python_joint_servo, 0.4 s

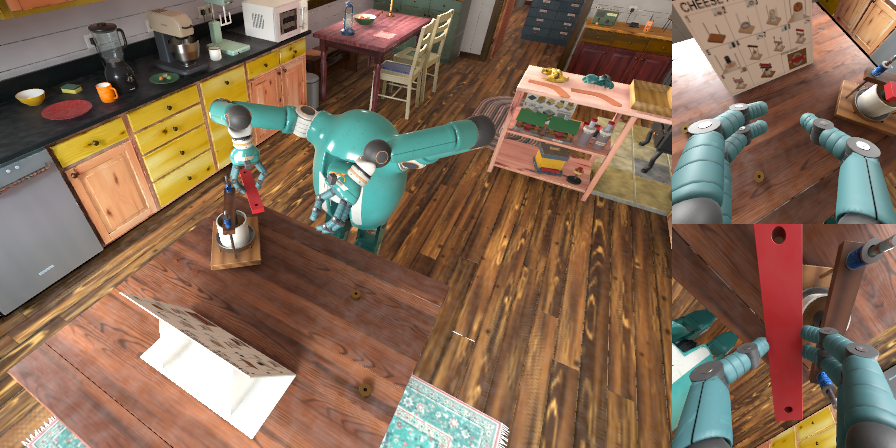R joints 101 62 -58 97 107 -103 101, 445 -165 1166, 6 8 -99, 78 -62 -1, 31, tips 0 -24 144, 12 24 146, -12 24 146. L joints 146 75 -121 106 -66 40 -68, 537 163 1240, 61 -36 -71, -50 -87 1, 34, tips 0 26 145, 12 -25 146, -12 -25 147. Torso joints 487. Base. Camera 1152 555 1898, -65 -36 -67, -51 86 3
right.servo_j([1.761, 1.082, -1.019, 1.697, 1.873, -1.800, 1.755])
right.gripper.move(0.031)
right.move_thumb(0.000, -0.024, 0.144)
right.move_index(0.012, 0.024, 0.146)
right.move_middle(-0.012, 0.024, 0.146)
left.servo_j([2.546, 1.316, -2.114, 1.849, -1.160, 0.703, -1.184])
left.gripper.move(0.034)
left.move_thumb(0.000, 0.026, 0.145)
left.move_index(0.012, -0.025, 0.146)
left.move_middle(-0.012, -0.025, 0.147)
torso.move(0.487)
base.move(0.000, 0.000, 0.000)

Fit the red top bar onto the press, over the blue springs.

right.servo_j([1.901, 1.085, -1.131, 1.496, 1.902, -1.831, 1.752])
right.gripper.move(0.016)
right.move_thumb(0.000, 0.008, 0.129)
right.move_index(0.012, -0.002, 0.137)
right.move_middle(-0.012, -0.002, 0.137)
left.servo_j([2.541, 1.314, -2.115, 1.849, -1.159, 0.700, -1.185])
left.gripper.move(0.035)
left.move_middle(-0.012, -0.026, 0.147)
